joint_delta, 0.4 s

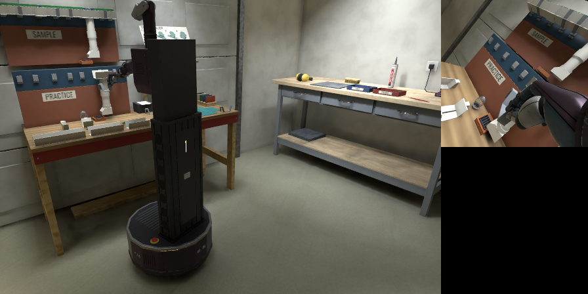R joints 94 42 -107 117 21 -58 89, 570 -66 1005, 42 9 -91, 88 21 43, 0, tips 13 34 103, 20 43 106, 5 44 104, -9 35 47, -18 35 43. Torso joints 671. Base. Camera -1154 989 1301, 57 -74 -36, -79 -61 1

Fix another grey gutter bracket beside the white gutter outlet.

R500502500501499501500500t508542465i491471481m498477483r500499501l500500500 B509580500
